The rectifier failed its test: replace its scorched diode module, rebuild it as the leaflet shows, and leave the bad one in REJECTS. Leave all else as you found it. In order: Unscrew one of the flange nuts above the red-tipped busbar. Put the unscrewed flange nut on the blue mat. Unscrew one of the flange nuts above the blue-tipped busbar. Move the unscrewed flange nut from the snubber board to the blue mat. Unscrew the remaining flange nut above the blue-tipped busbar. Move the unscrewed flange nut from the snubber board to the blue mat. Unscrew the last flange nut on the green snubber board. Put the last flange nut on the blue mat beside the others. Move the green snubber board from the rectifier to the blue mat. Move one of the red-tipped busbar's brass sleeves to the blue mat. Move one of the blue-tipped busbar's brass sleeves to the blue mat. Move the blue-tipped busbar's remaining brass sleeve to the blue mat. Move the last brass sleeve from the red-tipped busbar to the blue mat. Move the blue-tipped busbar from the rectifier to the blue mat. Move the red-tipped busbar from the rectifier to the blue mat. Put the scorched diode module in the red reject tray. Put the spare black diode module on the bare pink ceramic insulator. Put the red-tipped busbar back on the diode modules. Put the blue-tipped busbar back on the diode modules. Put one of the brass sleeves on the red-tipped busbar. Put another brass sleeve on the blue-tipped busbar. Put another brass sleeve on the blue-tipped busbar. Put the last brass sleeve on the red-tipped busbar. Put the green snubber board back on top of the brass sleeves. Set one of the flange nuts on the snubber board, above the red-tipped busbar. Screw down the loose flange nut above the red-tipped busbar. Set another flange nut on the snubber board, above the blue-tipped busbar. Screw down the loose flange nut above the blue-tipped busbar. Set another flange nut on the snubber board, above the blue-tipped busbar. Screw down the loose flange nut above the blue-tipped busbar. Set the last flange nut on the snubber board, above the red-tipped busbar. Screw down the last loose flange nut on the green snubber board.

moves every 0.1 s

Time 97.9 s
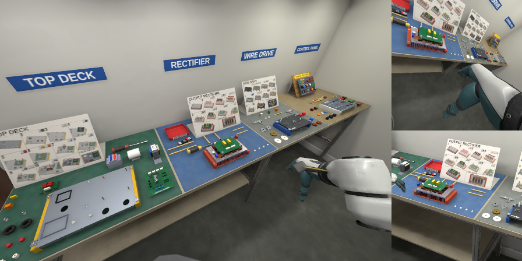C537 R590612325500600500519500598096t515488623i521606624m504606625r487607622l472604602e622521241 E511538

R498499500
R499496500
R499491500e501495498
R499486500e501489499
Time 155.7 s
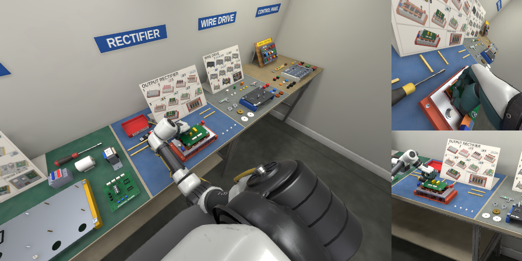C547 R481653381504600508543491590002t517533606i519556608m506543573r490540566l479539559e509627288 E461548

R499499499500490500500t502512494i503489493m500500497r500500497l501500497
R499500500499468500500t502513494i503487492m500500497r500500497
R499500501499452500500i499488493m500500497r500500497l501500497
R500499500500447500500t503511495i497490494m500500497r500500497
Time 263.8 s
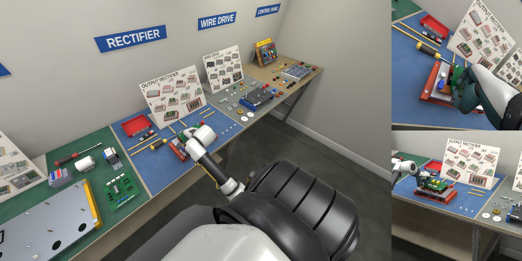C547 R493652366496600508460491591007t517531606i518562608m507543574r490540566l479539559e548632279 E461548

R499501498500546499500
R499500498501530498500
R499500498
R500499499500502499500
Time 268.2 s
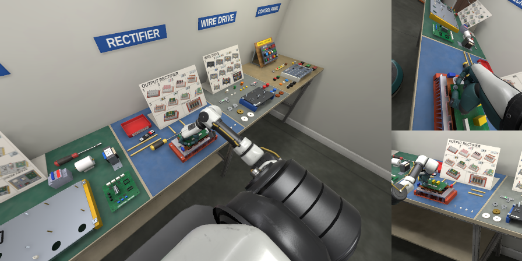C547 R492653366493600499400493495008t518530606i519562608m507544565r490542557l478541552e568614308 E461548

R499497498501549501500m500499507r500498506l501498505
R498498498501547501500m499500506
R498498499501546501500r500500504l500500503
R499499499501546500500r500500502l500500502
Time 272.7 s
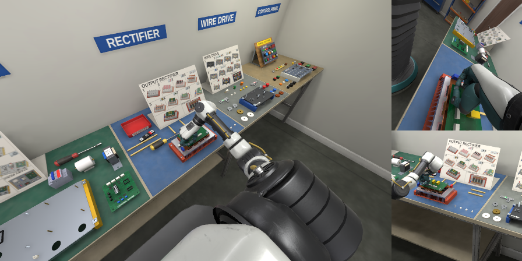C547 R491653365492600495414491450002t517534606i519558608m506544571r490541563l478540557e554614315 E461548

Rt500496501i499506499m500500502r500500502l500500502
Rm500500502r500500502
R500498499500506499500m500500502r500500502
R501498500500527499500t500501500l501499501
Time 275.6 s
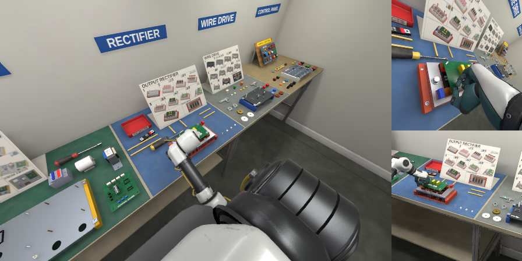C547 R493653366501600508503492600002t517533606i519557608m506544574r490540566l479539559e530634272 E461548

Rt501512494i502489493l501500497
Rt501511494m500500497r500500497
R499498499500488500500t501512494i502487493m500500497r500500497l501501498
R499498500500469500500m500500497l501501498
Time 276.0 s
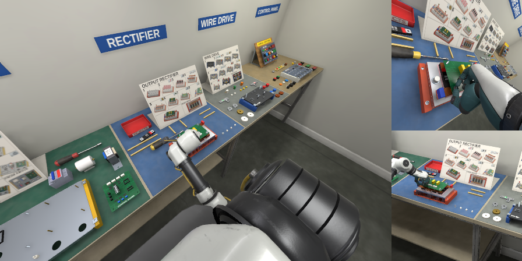C547 R493653366501600508497492600001t518534606i519557608m506544570r490540562l479539556e533634273 E461548

R499499500500456501500m500500497r500500497l500500498
R498499500500453501500t501511494i500489493m500500497l500500498
R498499500500453500500t501510495i500490494m500500497r500501497l500500498
R498499499500454500500t501508496i500492495l500501498
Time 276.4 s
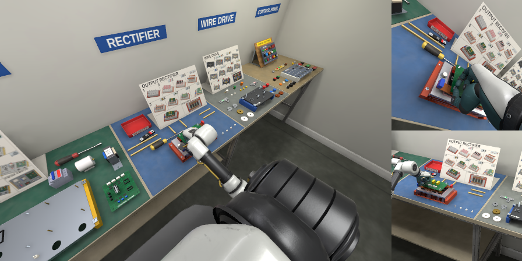C547 R492653366495600507437491577001t518534606i519556608m506544566r490540559l479540553e558628285 E461548

R498499499499455500500t501505498i501494497r500502499l500501499
R498499499499455500500t500503498i500495497m500500502r500501501l500500501
R498499499499453501500t501503498m500500503r500500503l500500502
R498499499499452501500m500500503l501500503
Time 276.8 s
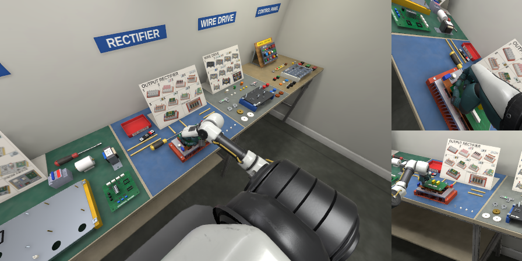C547 R491653366493600502403492523001t517534606i518556608m506544567r490542559l478540553e571616302 E461548

R498499499499450500500m500500502
R498499499499446500500m500500502r500500501
R498498498499456501500t500503499
R498498498499477501500l500499501
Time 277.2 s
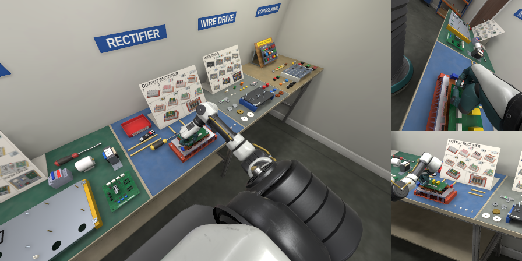C547 R491653365492600496411492455001t518534606i518556608m507544569r490541561l479540555e557614314 E461548

hold
hold
Rt500503499i501497498
Rt500501499i500499499
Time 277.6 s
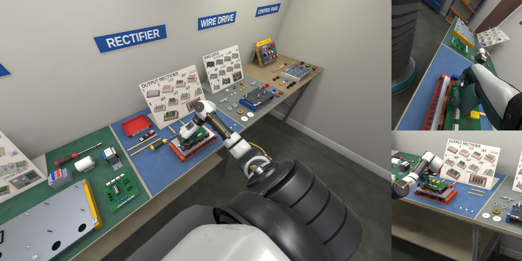C547 R491653365492600495414491450001t518534607i519556608m507544569r490541561l479539556e554614315 E461548

Rt500499500i500501500
Rt500496501i499503500
Rt500495501i499505500
hold
Rt500500499i499504500m500500501r500500501l500500501
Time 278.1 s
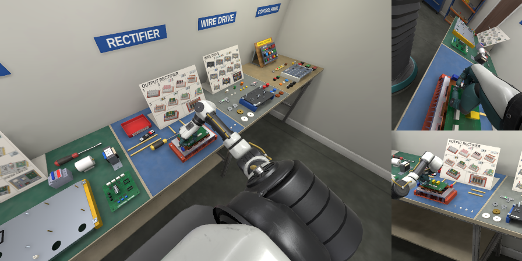C547 R491653365492600495414491450008t518529607i518561608m506544569r490541561l479539556e554614315 E461548

Rt500502499i500502500m500500502r500500502l500500502
R500498500500503500500m500500502
R501497500501522499500m500500502r500500502l500500502
R502497500501543499500t500501500m500500502r500500502
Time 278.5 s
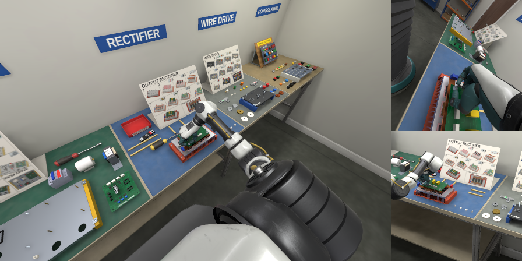C547 R491653365493600496408492461007t518531606i518563608m507544571r490541563l478539558e558614313 E461548

R502497498501552500500m500500502
R501496498501551501500m500500502r500499501
R500497498501548501500r500499501l501500501
R499498498501547501500
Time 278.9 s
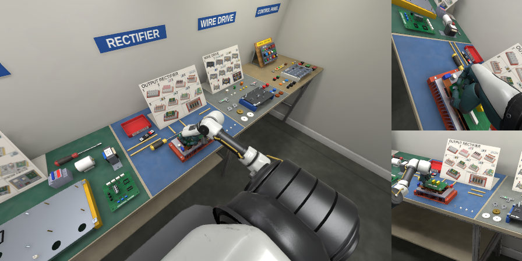C547 R492652366493600502405492531007t518531606i518563608m507544574r490540565l479539559e571616301 E461548

R499499499501546500500
R499500499501546500500
R500500499501546500500
R500500498500547499500
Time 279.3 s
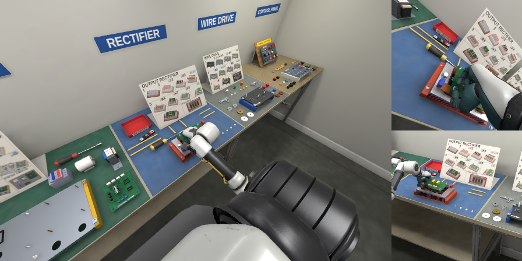C547 R492652366494600507444491582007t518532606i518563608m507544574r490540566l479539560e556629283 E461548

R500500498500548499500
R499501498500547499500
R499501498501532499500
hold
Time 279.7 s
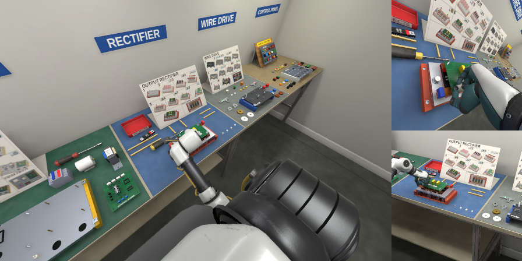C547 R493653366499600509501491600007t518532606i518563608m507544574r490540566l479539560e532634272 E461548

hold
hold
hold
hold
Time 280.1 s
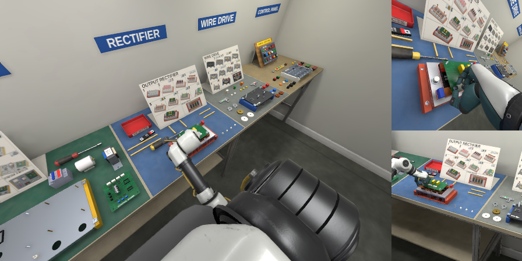C547 R493653366500600509503491600007t518532606i518563608m507544574r490540566l479539560e531634272 E461548

Rt500505500i501494500
hold
Ri501494500
Rt500497500i500494500
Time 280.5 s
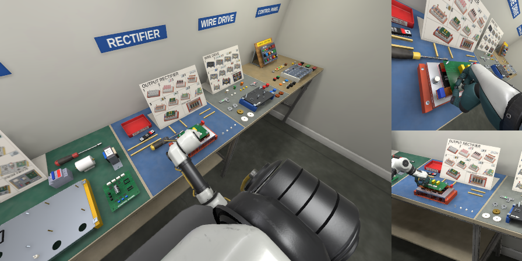C547 R493653366500600509503491600001t518535607i519558609m507544574r490540566l479539560e531634272 E461548

Rt500501498i500496497l500500499
Rt500506495i501492494m500500497r500500497l500500497
Rt501512493i502489491
Rt501511494i502489493m500500497r500500497l501500497
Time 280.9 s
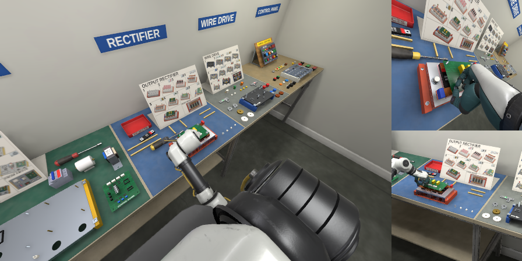C547 R493653366500600509503491600001t518534606i521556608m507544572r490540563l479539557e531634272 E461548

R499498499500491500500t501512494i500487492m500500497r500500497l501500498
R498497500500473500500t502510495i495491495m500500497l500500498
R499498501499458500500t503509496i497491495m500500497r500500497l500500498
R500498500500453500500t502506497i500493496m500500497l500500498
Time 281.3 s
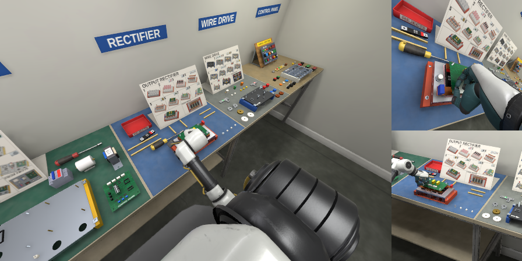C547 R493653366498600508470492595000t516535606i519555608m507544568r491540560l479540555e544633277 E461548

R500498500500454500500t502503499i501496498r499501499l500501499
R499499500500454500500m499500500l500501500
R499499500499454500500m500500502r500501501l500500501
R499499500499454501500r500501502l500500502
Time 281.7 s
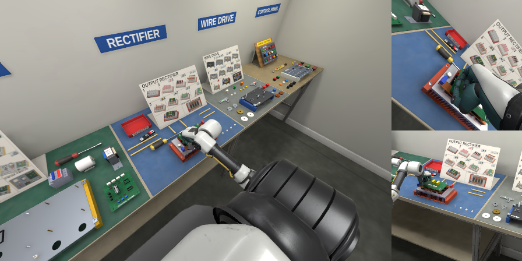C547 R492653366494600505418492556000t518535606i519555608m506544567r490541560l479540554e566623293 E461548

R499499500499453501500m500500502r500500502
R499499500500452501500
R498499500500449500500t500503498
R498499500499447500500
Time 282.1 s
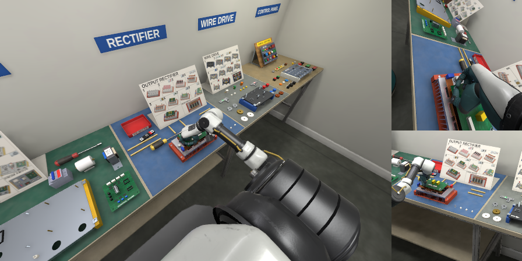C547 R491653366493600500401493491000t518535606i519556608m506544569r490541561l478540556e567614308 E461548

R498498499499453501500
R498498499499472501500
hold
hold
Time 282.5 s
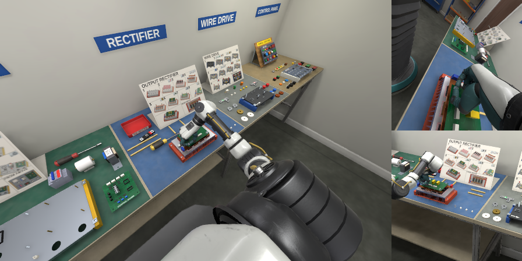C547 R491653365493600496414492450000t519535606i519555608m506544569r490541561l478540556e555614315 E461548

Rt499503499i500497498
Rt500501499i500499499
Rt500499500i500501500
Rt500497500i500503500
Rt500495500i500505500
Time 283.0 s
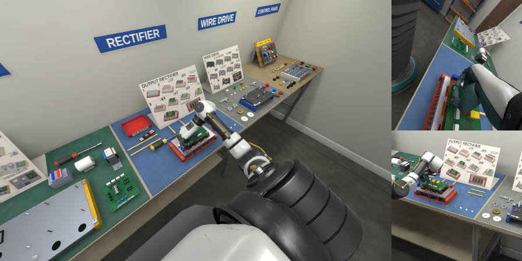C547 R491653365493600496414492450002t518533606i519556608m506544569r490541561l478540556e554615315 E461548

hold
Ri499504500
Rt500501500i499503500m500500503r500500502l500500502
R500498499500501500500m500500504
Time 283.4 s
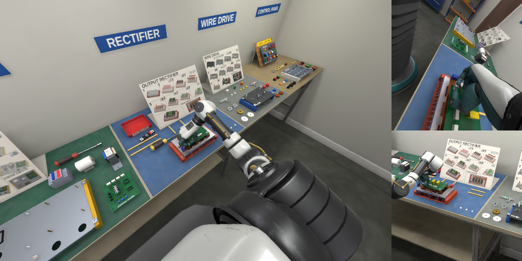C547 R491653365493600495414491450008t518530606i518562608m506544570r490541562l478540556e554615315 E461548

R501498500500518500500t499502500m500499503r500500502
R501497500500540500500m500500502r500500502l500500501
R502497499500551500500m500500502r500500502
R501496498501551500500
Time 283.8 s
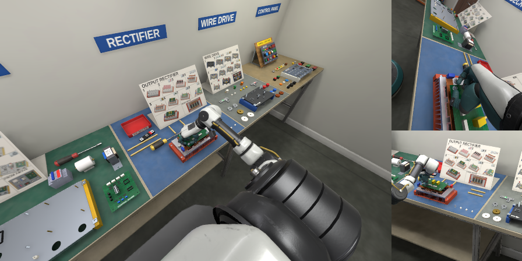C547 R491652366492600499400492494007t517531606i518563608m506543573r490541565l478540558e568614308 E461548

R500497498501549500500r500500501l501499501
R499498498501548501500
R499499498501546501500
R500499499501545500500l500500501
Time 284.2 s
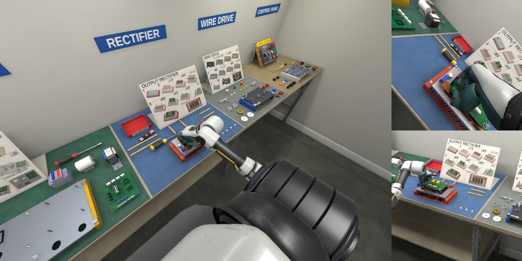C547 R492652366493600504419492557006t517532606i518563608m506543574r490541566l479539559e568622293 E461548

R500500499501546499500
R500500499501546499500
R500501498500548499500
R500501498500549499500
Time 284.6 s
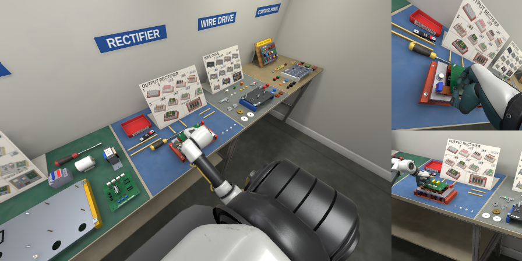C547 R493652366497600508472492596006t517532606i518563608m506543574r490541566l478539560e543633277 E461548

R499500498501535499500
R498500498501516498500
hold
R500499499
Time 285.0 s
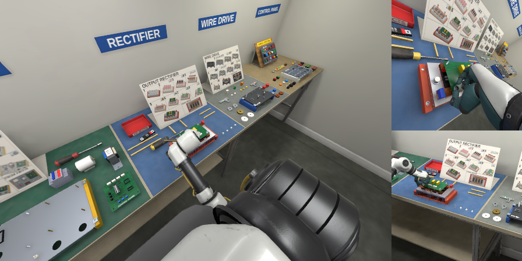C547 R493653366501600509503491600006t517532606i518563608m506543574r490541566l478539560e531634272 E461548

R500498499500500500500
hold
Rt500504500i501494499
hold
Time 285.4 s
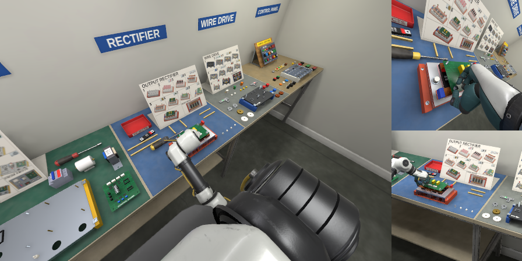C547 R493653366500600509503491600005t517533606i518562608m506543574r490541566l478539560e530634272 E461548

hold
Rt500502500i500495500
Rt500497500
Rt500498500i500499500
Rt501504497i501496496m500500498r500500498l501500498
Rt501510495i502492494m500500497r500500497
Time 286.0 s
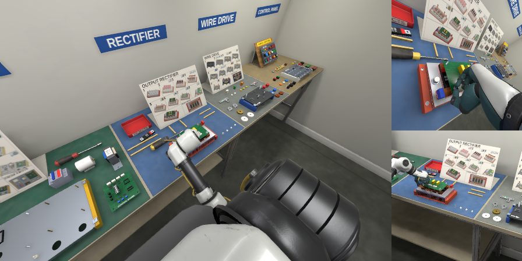C547 R493653366500600509503491600000t518534606i519556608m506543574r490541565l479539559e530634272 E461548

Rt501511495i502490494m500500497l501500497
Rm500500497r500500497
R499499499500495500500t501511495i502488494m500500497r500500497l500500498
R499500500500478500500m500500497r500500497l500500498
